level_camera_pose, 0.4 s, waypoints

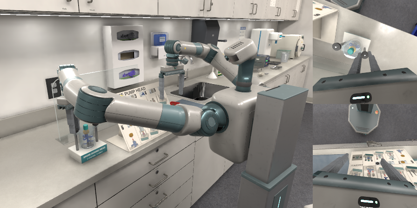R 86 380 1219, 0 100 0, -79 0 -61, 128. L -369 460 944, 0 100 0, -25 0 -97, 26. Base. Camera 615, 0 34 94, 100 0 0
R521595555500600500421500439128 L408615486500600500475500403026 B500500500

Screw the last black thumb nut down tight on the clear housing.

L408615486500600500403500477020
